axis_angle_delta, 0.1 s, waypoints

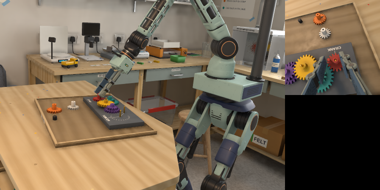R 577 -245 72, 59 -15 -79, -24 -97 0, 37. Camera 1342 764 441, -68 -67 -28, -72 69 8

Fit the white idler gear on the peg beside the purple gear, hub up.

position: 0.0 0.0 1.0; rotation: -0.16 -0.01 0.99 0.3
